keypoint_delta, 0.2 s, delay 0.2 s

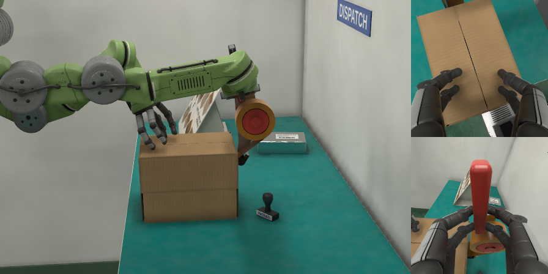R 80 413 1613, 5 40 92, 98 -20 3, 15, tips 18 -14 146, 18 17 146, -18 16 146, -18 -15 146. L -132 548 1607, 42 90 -13, -28 0 -96, 64, tips 18 40 147, 18 -40 147, -18 -47 147, -18 46 147. Base. Camera 765, -1 32 95, 100 2 0

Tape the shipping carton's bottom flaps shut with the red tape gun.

R499499498493497498465510498t500526486i501459473m501460473r501538478 L500511500497501496499501505t500500500i500500500m500505500r500502501 B500500500
